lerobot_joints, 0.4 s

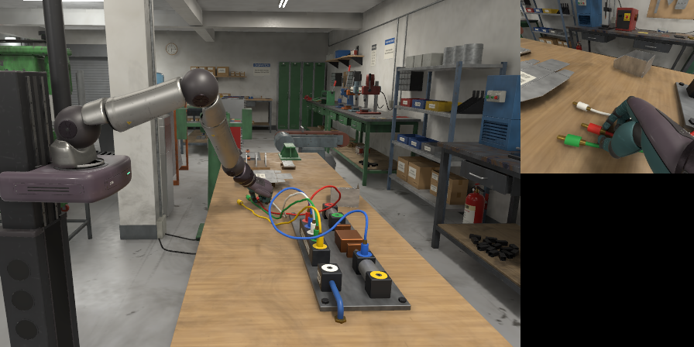R joints 1 72 43 93 20 -19 -23, 536 384 15, -13 53 -84, 97 24 0, 4, tips 15 33 124, 15 60 126, 6 43 74, -10 40 66, -21 39 59. Torso joints 770. Base. Camera 604 -1061 450, -4 97 -22, 100 5 1
{"j1.pos": 0.6, "j2.pos": 72.4, "j3.pos": 43.0, "j4.pos": 93.4, "j5.pos": 20.5, "j6.pos": -19.2, "j7.pos": -22.9, "grip.pos": 4, "thumb_x.pos": 15.2, "thumb_y.pos": 32.6, "thumb_z.pos": 124.4, "index_x.pos": 15.5, "index_y.pos": 60.5, "index_z.pos": 125.6, "middle_x.pos": 6.2, "middle_y.pos": 43.2, "middle_z.pos": 74.0, "ring_x.pos": -9.9, "ring_y.pos": 40.5, "ring_z.pos": 65.7, "little_x.pos": -21.3, "little_y.pos": 39.4, "little_z.pos": 59.3, "t1.pos": 769.7, "forward.pos": 0.0, "left.pos": 0.0, "turn_left.pos": 0.0}

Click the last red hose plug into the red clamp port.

{"j1.pos": 0.6, "j2.pos": 72.5, "j3.pos": 43.0, "j4.pos": 93.3, "j5.pos": 20.3, "j6.pos": -19.3, "j7.pos": -22.9, "grip.pos": 0, "thumb_x.pos": 15.4, "thumb_y.pos": 37.9, "thumb_z.pos": 124.4, "index_x.pos": 16.8, "index_y.pos": 53.0, "index_z.pos": 125.7, "middle_x.pos": 6.1, "middle_y.pos": 43.3, "middle_z.pos": 74.1, "ring_x.pos": -9.9, "ring_y.pos": 40.5, "ring_z.pos": 65.8, "little_x.pos": -20.7, "little_y.pos": 38.7, "little_z.pos": 58.8, "t1.pos": 769.7, "forward.pos": 0.0, "left.pos": 0.1, "turn_left.pos": 0.0}
